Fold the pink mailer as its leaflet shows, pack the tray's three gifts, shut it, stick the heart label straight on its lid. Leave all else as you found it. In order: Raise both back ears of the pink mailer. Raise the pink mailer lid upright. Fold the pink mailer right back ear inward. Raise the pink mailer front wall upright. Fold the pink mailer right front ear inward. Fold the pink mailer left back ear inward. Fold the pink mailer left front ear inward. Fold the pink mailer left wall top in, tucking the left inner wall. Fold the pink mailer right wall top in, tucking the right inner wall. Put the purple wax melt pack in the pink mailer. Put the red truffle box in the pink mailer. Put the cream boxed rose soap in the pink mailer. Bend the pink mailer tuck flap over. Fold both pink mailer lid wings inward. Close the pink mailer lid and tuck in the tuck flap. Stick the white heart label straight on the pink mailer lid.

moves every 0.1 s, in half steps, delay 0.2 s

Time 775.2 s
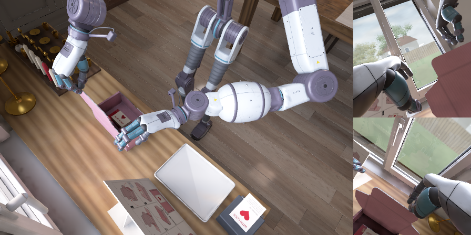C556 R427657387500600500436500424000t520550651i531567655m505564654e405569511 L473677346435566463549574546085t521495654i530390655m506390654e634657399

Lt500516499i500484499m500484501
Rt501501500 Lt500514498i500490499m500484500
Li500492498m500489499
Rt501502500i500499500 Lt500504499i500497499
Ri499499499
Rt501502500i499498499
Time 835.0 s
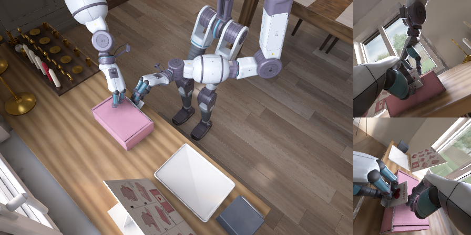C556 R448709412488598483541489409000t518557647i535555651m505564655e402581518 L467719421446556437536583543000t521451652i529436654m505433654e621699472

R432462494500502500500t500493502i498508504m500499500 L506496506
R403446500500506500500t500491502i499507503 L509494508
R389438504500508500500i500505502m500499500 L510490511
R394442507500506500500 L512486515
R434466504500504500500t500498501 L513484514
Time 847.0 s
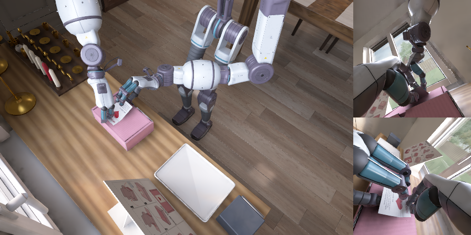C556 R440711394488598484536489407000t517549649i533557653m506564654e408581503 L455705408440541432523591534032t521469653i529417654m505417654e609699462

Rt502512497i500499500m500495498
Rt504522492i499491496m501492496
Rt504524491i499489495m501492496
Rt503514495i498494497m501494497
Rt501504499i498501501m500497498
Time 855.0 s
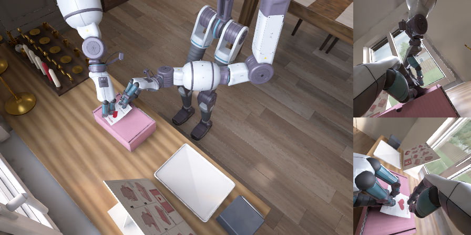C556 R441707397487598484535489407000t519550652i531564654m505564654e407577506 L455708408440541432523591534000t520458653i529443653m506439654e609699462

R504502499500498500500 L502490499
R507502496500496500500t502501500 L502490499500496500500
R509500495500496500500i500499500 L504494501500490500500
R509500495500496500500 L504500501500486500500
R509498495500494500500 L504502499500484500500
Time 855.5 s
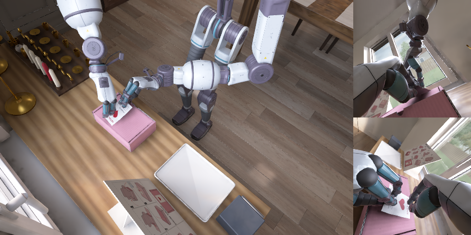C556 R442707397488598484537489408000t519550652i531564654m505564654e407577506 L455706408441541431523591534000t520458653i529443653m506439654e609699462

R508500493 L502504499499486498500
R506500494500496500500 L504508499499490498500
R505500496 L502510499
R504500499500498500500t502502500i499498499 L502512499
Lt503491498
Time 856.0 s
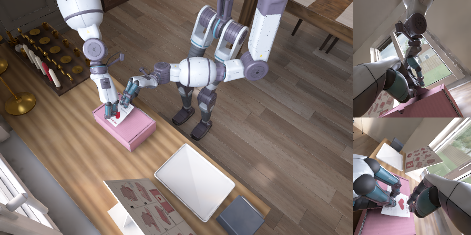C556 R444706395488598483541489409000t519550652i531564654m505564654e408576504 L457707408449541424519591536000t520458652i529443653m506439654e605701469

R502502499
Rt502502500
R500500500t502501500i500499500
hold
hold
L500500500
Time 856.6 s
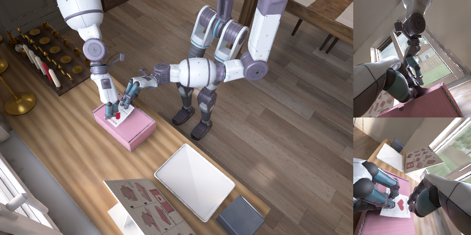C556 R445706395488598483541489410000t519550652i530564655m505564654e408576503 L457708408449541424519591536000t521458653i529442653m506439654e605701469

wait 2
R501512497
R504524494
R505528496
R503524497 L497500499
R499520498
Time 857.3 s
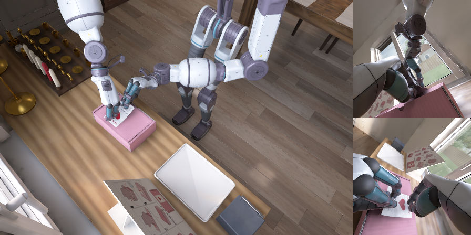C556 R445709395488598483541489409000t519550652i530564655m505564654e408578503 L457708408449541424519591536000t521458653i529442653m506439654e605701469

R500520500 L500500500
R499520503t503507498i499496498m501498499 Lt502490497m501503498
Rt503512497i499493497m501496498 Lt502489497i500503499
R498518501t504513496i499492497 Lt502488496i500504498
Lt502487496i500505498m500504498
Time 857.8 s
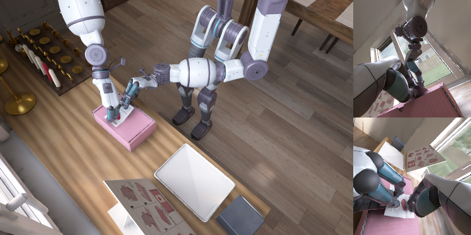C556 R446711394488598483541489410000t519551652i530563654m506563654e409582502 L457708407449541424519591536000t521458653i529442653m506439654e604701469

Lt502486496m500506498
Lt502487496
Lt501490497i500505498m500504498
Lt501497499i500502499m500501499
Lt500501500i500499500m500499500
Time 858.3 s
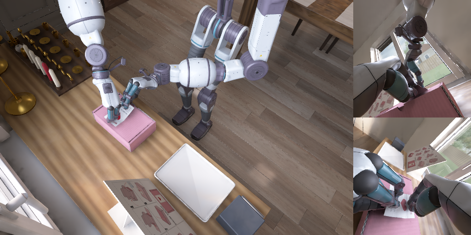C556 R446711394489598483541489410000t519551652i530562654m506563654e408582502 L457709408449541424520591536000t521457653i530441654m506439654e604701469

hold
Lt500501500i500498501m500498500
hold
Lt500503500i500497500m500496500
Lt500507500i500493499m500491500
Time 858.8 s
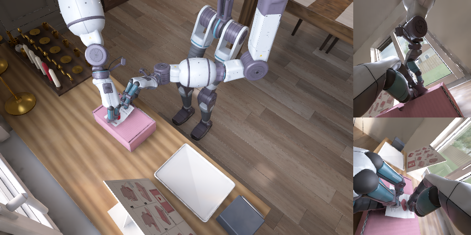C556 R446711394489598483541489410000t519551652i530562654m506563654e408582502 L457708408449541424519591536000t521459653i530439654m506437654e604701469

Lt501512500i500484501m500487500
Lt501515500i500485500m500487500
Lt501515499i500484500m500488500
Lt501515500i500490500
L499508503500500500500t500514500
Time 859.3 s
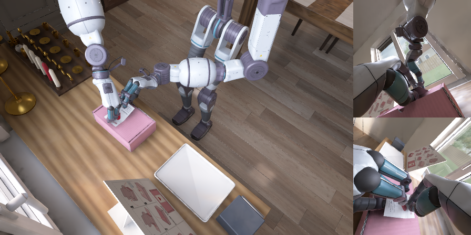C556 R446711394489598483541489410000t519551652i530562654m506563654e408582502 L457707407449541424519591536023t521467653i530425655m506423654e604701469

Lt500514500
Lt500515500
L499510503t500516501
L499508503
L498506501t501516502
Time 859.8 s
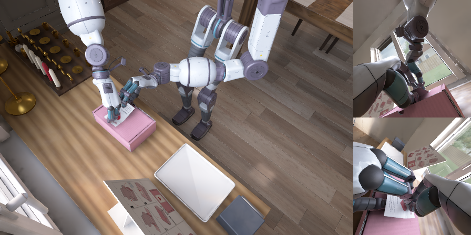C556 R446711394489598483541489410000t519551652i530562654m506563654e408582502 L457707407449541425519591537033t521470651i530417655m506417654e604701469

L496504499t501515501
L495502498t501515501
L495502498
L497500497t502511501
L497500497t502509501
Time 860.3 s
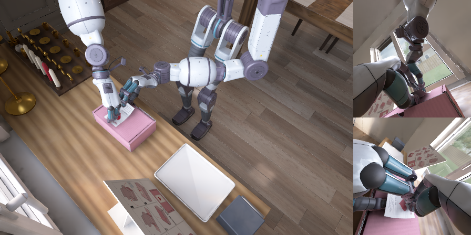C556 R446711394489598483541489410000t519551652i530562654m506563654e408582502 L456706407449541425520591537039t520476653i530417655m506417654e604701469

Lt502506501
L496502499t502504501
Lt502502501
Lt503501501
Lt503499500
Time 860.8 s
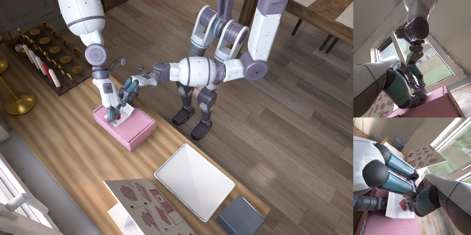C556 R446711394489598483541489410000t519551652i530562654m506563654e408582502 L456705407449541424519591536043t520480654i530417655m506417654e604701469

Lt503498500
Lt503497500
Lt503497500
Lt503496500
hold
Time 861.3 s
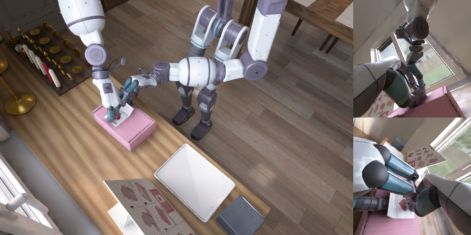C556 R446711394489598483541489410000t519551652i530562654m506563654e408582503 L456705407449541424519591536041t521478654i530417655m506417654e604701469

Lt502497500
L500502500t499497500
L503502501t498496499
L506502504
L506502504t499497500
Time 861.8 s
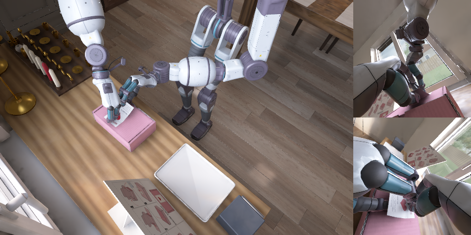C556 R446711394489598482541489410000t519551652i530562654m506563654e408582503 L456705407449541424519591536036t523473654i530417655m506417654e604701469

L506502506t499497500
L506502506t500497500
Lt500497500
L500502500
Lt500499500
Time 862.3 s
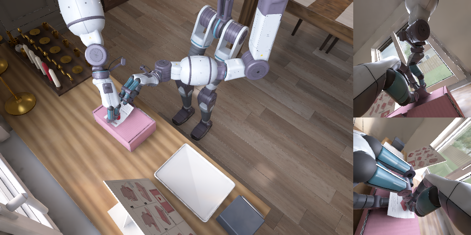C556 R446711394489598482541489410000t519551652i530562654m506563654e408582503 L458704409449541424519591536031t521469653i530417655m506417654e606701470

hold
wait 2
L497504499
L497504497
L497504497
hold
